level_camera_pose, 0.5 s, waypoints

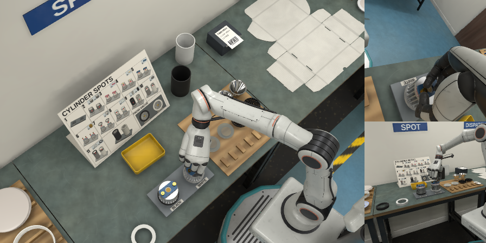R 128 1480 565, -1 100 0, -15 0 -99, 1, tips 25 50 155, 26 83 157, 9 62 105, -14 57 94, -30 55 85. Base. Camera 1566, 4 89 45, 100 -4 0
R532870391499600500485500401001t500500500i500500500m500500500r500500500l500500500 B500500500

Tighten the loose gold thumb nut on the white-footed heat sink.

R532870391500600500485500401000t501508496i501492496m500500494r500500496l501501495
